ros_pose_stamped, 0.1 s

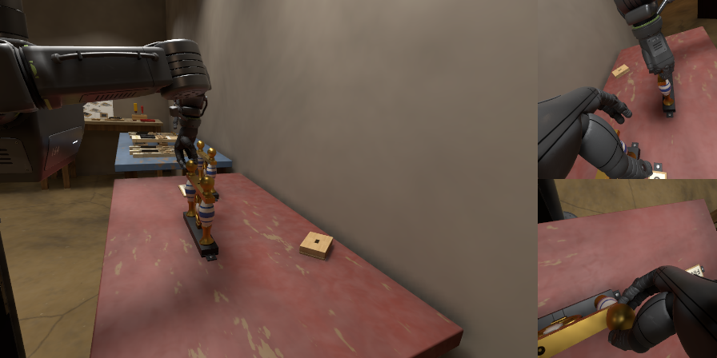R 386 180 190, 31 -43 -85, -52 68 -53, 29, tips 11 16 104, 20 57 106, 5 57 106, -8 33 50, -18 33 45. L 370 424 277, -22 -19 -96, -64 77 0, 58, tips 12 -4 104, 20 -74 105, 5 -74 105, -8 -34 56, -18 -33 50. Camera 335 -674 386, 33 91 -27, 94 -32 7
right_pose: {position: {x: 0.3856, y: 0.1799, z: 0.1898}, orientation: {x: -0.306, y: 0.912, z: -0.261, w: 0.082}}
right_gripper: {position: 0.0288}
right_thumb: {thumb_x: 0.0114, thumb_y: 0.0156, thumb_z: 0.1044}
right_index: {index_x: 0.0200, index_y: 0.0569, index_z: 0.1057}
right_middle: {middle_x: 0.0048, middle_y: 0.0572, middle_z: 0.1059}
right_ring: {ring_x: -0.0078, ring_y: 0.0334, ring_z: 0.0497}
right_little: {little_x: -0.0175, little_y: 0.0327, little_z: 0.0446}
left_pose: {position: {x: 0.3699, y: 0.4240, z: 0.2767}, orientation: {x: 0.336, y: -0.931, z: 0.051, w: 0.137}}
left_gripper: {position: 0.0579}
left_thumb: {thumb_x: 0.0124, thumb_y: -0.0039, thumb_z: 0.1041}
left_index: {index_x: 0.0195, index_y: -0.0743, index_z: 0.1055}
left_middle: {middle_x: 0.0049, middle_y: -0.0745, middle_z: 0.1050}
left_ring: {ring_x: -0.0083, ring_y: -0.0337, ring_z: 0.0555}
left_little: {little_x: -0.0179, little_y: -0.0330, little_z: 0.0503}

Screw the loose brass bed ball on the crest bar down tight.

right_pose: {position: {x: 0.3876, y: 0.1795, z: 0.1900}, orientation: {x: -0.033, y: 0.962, z: -0.272, w: 0.009}}
right_gripper: {position: 0.0142}
right_thumb: {thumb_x: 0.0148, thumb_y: 0.0371, thumb_z: 0.0993}
right_index: {index_x: 0.0183, index_y: 0.0450, index_z: 0.1025}
right_middle: {middle_x: 0.0046, middle_y: 0.0444, middle_z: 0.1014}
right_ring: {ring_x: -0.0083, ring_y: 0.0339, ring_z: 0.0482}
right_little: {little_x: -0.0174, little_y: 0.0327, little_z: 0.0438}
left_pose: {position: {x: 0.3698, y: 0.4234, z: 0.2771}, orientation: {x: 0.336, y: -0.931, z: 0.051, w: 0.137}}
left_gripper: {position: 0.0583}
left_thumb: {thumb_x: 0.0126, thumb_y: -0.0039, thumb_z: 0.1041}
left_index: {index_x: 0.0195, index_y: -0.0741, index_z: 0.1055}
left_middle: {middle_x: 0.0043, middle_y: -0.0740, middle_z: 0.1052}
left_ring: {ring_x: -0.0084, ring_y: -0.0338, ring_z: 0.0548}
left_little: {little_x: -0.0175, little_y: -0.0322, little_z: 0.0504}
